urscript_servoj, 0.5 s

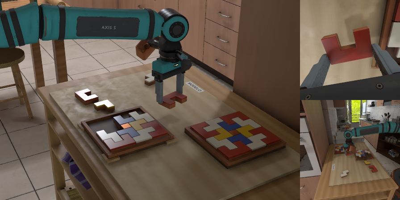R joints -12 24 74 0 82 -113, 880 166 79, 0 -1 -100, -82 -57 0, 76. Camera 639 -1027 704, 13 87 -47, 99 -15 0
servoj([-0.2012, 0.4156, 1.2874, -0.0063, 1.4342, -1.9698])
rq_move(78)

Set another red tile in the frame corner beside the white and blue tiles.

servoj([-0.2269, 0.2246, 1.5827, -0.0036, 1.3373, -1.7238])
rq_move(96)
